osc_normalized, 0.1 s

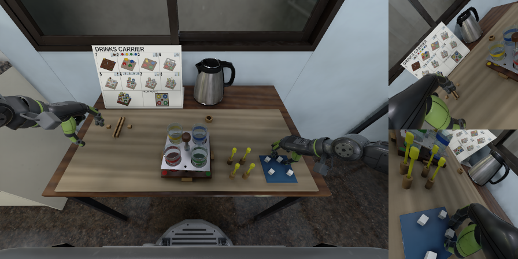R 388 -344 33, 0 0 -100, 76 65 0, 29, tips 15 25 125, 24 69 126, 6 69 126, -10 40 66, -22 39 60. L 381 315 215, 0 0 -100, -97 26 0, 64, tips 15 -7 125, 23 -86 126, 6 -87 126, -10 -40 66, -22 -39 59. Base. Head 0 52. Camera 96 0 586, 62 0 -78, 0 -100 0

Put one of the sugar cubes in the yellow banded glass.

[0.000, 0.000, 0.000, 0.000, 0.000, 0.000, 0.55, -0.001, 0.040, 0.000, 0.003, -0.040, 0.005, 0.000, -0.039, 0.000, 0.000, 0.000, 0.000, 0.000, 0.000, 0.000, 0.000, 0.000, 0.000, 0.000, 0.000, 0.000, -0.34, 0.000, 0.000, 0.000, 0.000, 0.000, 0.000, 0.000, 0.000, 0.000, 0.000, 0.000, 0.000, 0.000, 0.000, 0.000, 0.000, 0.000, 0.000, 0.000, 0.000]
